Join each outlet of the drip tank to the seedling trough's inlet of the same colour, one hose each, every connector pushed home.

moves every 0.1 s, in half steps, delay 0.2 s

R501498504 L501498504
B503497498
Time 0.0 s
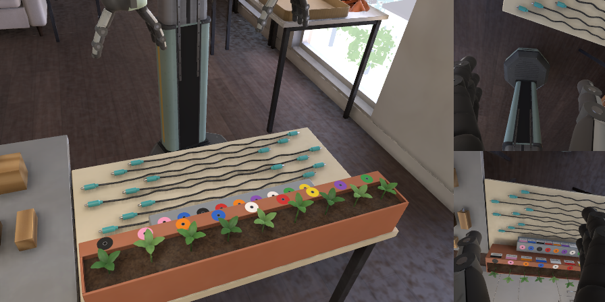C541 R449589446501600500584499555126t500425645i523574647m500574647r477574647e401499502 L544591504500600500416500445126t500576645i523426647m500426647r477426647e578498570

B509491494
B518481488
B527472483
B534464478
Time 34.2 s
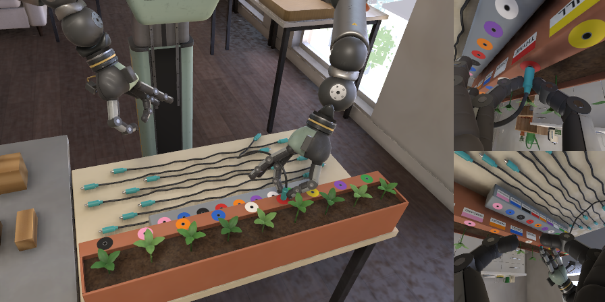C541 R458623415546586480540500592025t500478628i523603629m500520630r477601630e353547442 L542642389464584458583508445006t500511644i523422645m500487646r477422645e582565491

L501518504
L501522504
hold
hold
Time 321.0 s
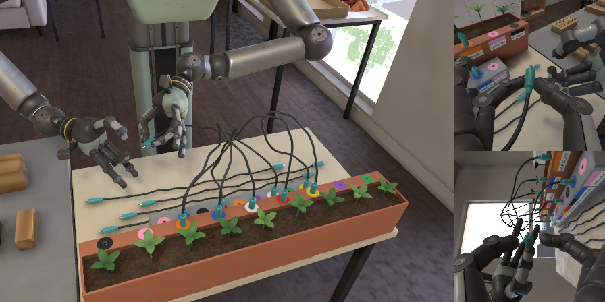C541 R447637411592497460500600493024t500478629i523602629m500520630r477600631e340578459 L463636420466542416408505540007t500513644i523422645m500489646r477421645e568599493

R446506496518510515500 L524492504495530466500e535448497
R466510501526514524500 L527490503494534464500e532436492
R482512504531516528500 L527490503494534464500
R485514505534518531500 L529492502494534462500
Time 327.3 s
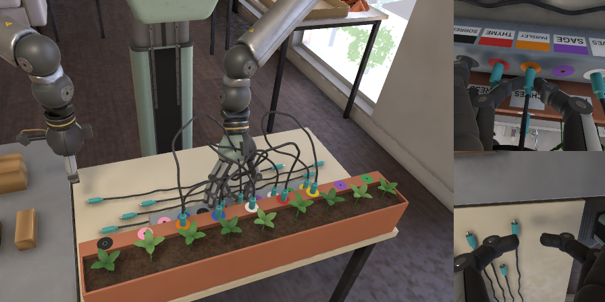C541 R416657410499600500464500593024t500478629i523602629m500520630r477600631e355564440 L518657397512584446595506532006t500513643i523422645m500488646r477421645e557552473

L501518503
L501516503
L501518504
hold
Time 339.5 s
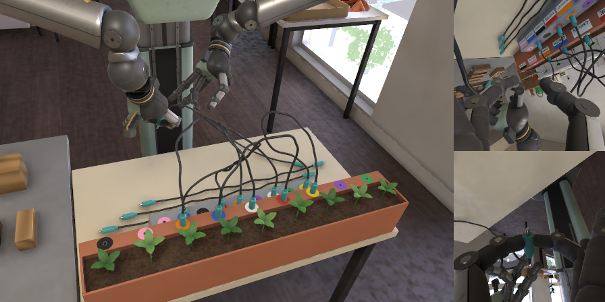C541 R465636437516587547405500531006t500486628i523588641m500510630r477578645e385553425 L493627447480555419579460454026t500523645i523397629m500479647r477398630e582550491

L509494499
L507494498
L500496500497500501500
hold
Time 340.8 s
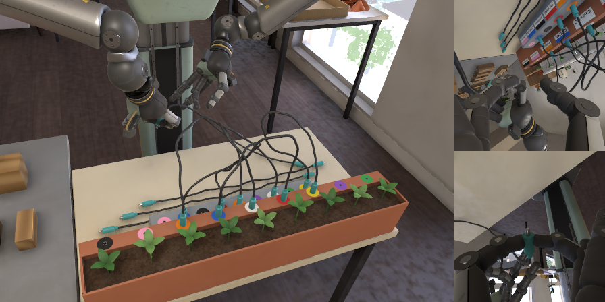C541 R465636437516587548405500531006t500486628i523588641m500510630r477578645e385553425 L493626447477553418575455451026t500523645i523397629m500479647r477398630e577545487

L510502495490518492500e541534535
L512500491487524489500e544522543
Rt500517490m500474480r500499500 L512502491486528486500e545516552
L512500489484532486500e547508559
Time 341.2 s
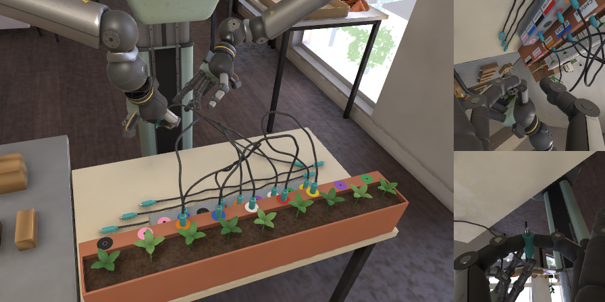C541 R465636437516587548405500531006t500486628i523588641m500510630r477578645e385553425 L494626445472550418567449446026t500523645i523397629m500479647r477398630e582550492

L510500491484532484500e545510560
L506498494484530484500e540514556
L500494500486532485500e533514552
L492490504486532485500e530512549
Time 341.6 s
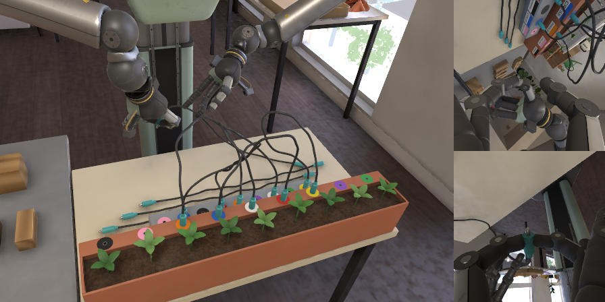C541 R465636437516587548405500531006t500486628i523588641m500511630r477577645e385553425 L496626443458545421544434439026t500523645i523397629m500479647r477398630e594555507

L486486510484532486500e522514540
L480488514484532486500e517516531
R500496500500500500500 L479480512484530484500e513512530
L481486512486530485500e510514525
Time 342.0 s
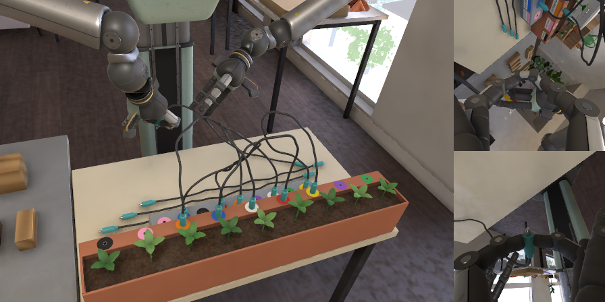C541 R465636437516587548405500531006t500486628i523588641m500511630r477577645e385553425 L494624444446542427524425439026t500523645i523397629m500479647r477398630e598557514

R499498502 L479484512486530486500e507510517
L475490510486530486500e499508502
L468502506488526487500
L457516502491522490500
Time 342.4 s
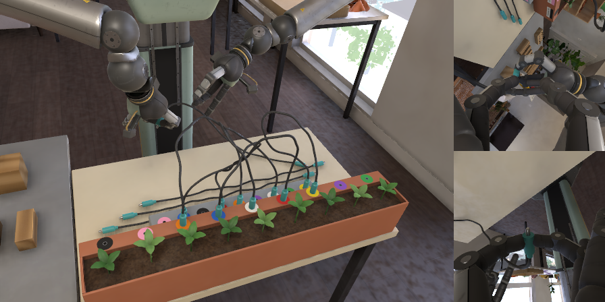C541 R465636437516586548405500531006t500486628i523588641m500511630r477577645e385553425 L489621446435542436501417445026t500523645i523397629m500479647r477398630e600560520

L448528497492516493500
L447534494494510494500
L457530495497506497500i500501501
L473520499499504497500
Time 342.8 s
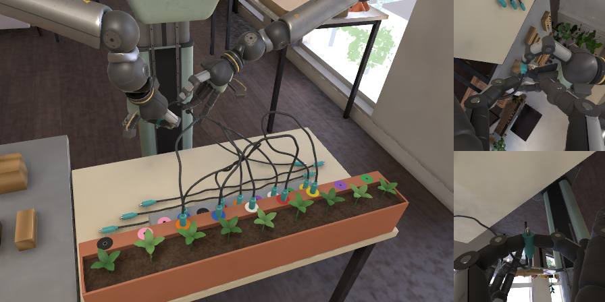C541 R465637437516586548405500531006t500486628i523588641m500511630r477577645e386553425 L479626446429542443487414451026t500523645i523397628m500479647r477398630e597563513

hold
L497500503
hold
hold
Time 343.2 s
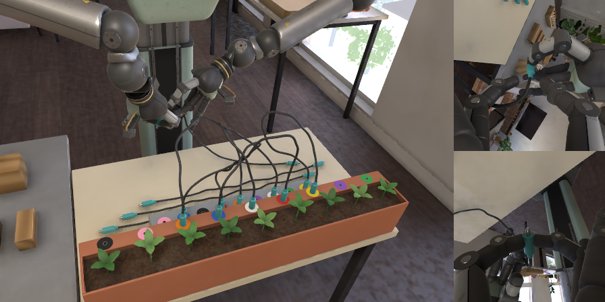C541 R465636437516586548405500531006t500486628i523588641m500511630r477577645e385553425 L474629445429543445484413452026t500523645i523397629m500479647r477398630e592567506

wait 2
L500500500
L501498498
L500498500
hold
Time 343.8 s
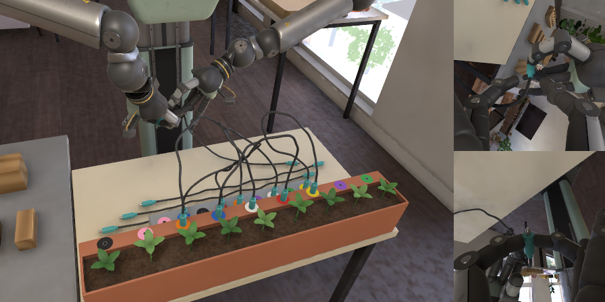C541 R465636437516586548405500531006t500486628i523588641m500511630r477577645e385553425 L474629445429543445484413452026t500523645i523397629m500479647r477398630e592567506

hold
hold
L489504496
L479510488500502500500
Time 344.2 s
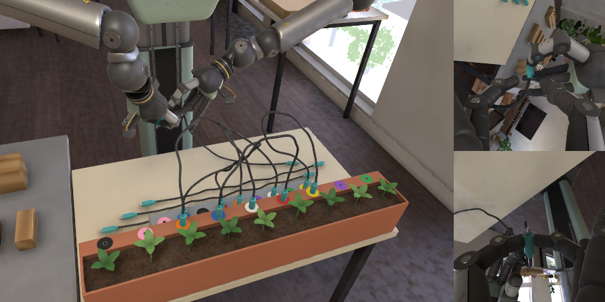C541 R465636437516586548405500531006t500486628i523588641m500511630r477577645e385553425 L474629444429543445484413452026t500523645i523397629m500479647r477398630e592567505

L474512484
L474510482e478508471
L479508488e480504474
L486506493
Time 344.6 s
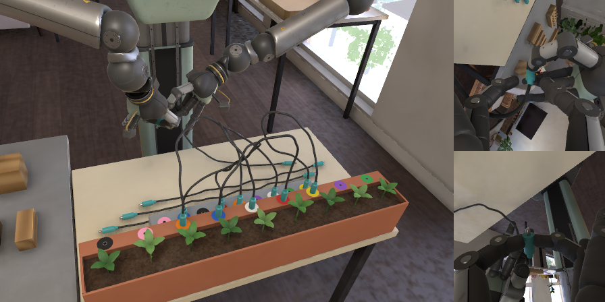C541 R465637437516586548405500531006t500486628i523588641m500511630r477577645e386553425 L470632442428543445484414452026t500523645i523397629m500479647r477398630e589568502

L492502497
hold
hold
Lt500498500m500502500r500499499
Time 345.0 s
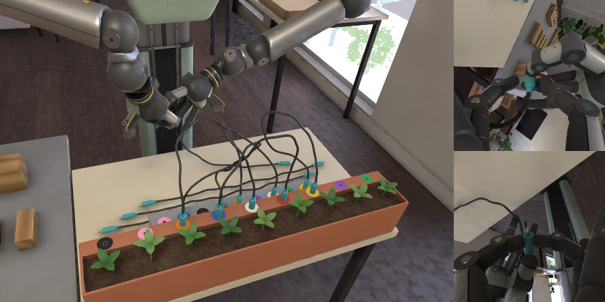C541 R465636437516586548405500531006t500486628i523588641m500511630r477577645e385553425 L468633440428543445484414452026t500523645i523397629m500479647r477398630e586569497

Lt500495500m500505500
Lm500505500
Lt500495500m500506500
Lt500495500m500506500
Lt500495500m500506500
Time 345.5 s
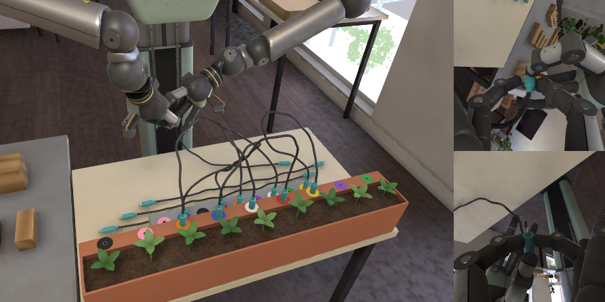C541 R465636437516586548405500531006t500486628i523588641m500511630r477577645e385553425 L468633440428543445484414452019t500519645i523397629m500483647r477399631e586569497

Lt500495500m500506500
Lt500499500m500502499
Lt500493497i500502502m500512495r500500499
Lt500487494i500505504m500521490r500503502
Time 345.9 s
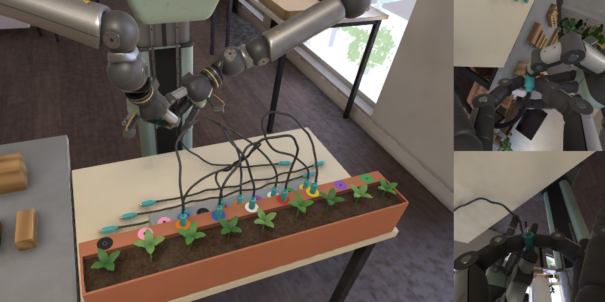C541 R465637437516586548405500531006t500487628i523588641m500511630r477577645e385553425 L468633440428543445484414452011t500516645i523397629m500487648r477399631e586569498

Lt500483492i500506505m500526487r500506505
Li500506505r500506505
Li500506505r500505503
Lt500484493i500506505r500504503
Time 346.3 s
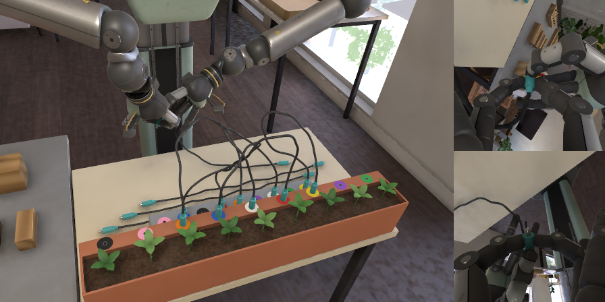C541 R465636437516586548405500531006t500486628i523588641m500511630r477577645e385553425 L468633440428543445484414452008t500514645i523401633m500489647r477406636e586569497

Li500506505
Li500506504r500505503
Rt500513492m500478485 Lt500482492m500528485r500502501
Rt500505497m500490495 Lt500473485m500539473r500500499
